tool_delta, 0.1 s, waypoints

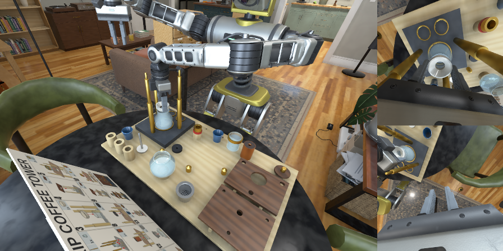R -267 193 747, 0 100 0, -100 0 -2, 24. L -94 401 617, 0 100 0, 37 0 -93, 54. Base. Camera 1296, 2 64 77, 100 -4 0

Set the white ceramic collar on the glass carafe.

R500500500501500501500 L500500510500500500492 B500500500
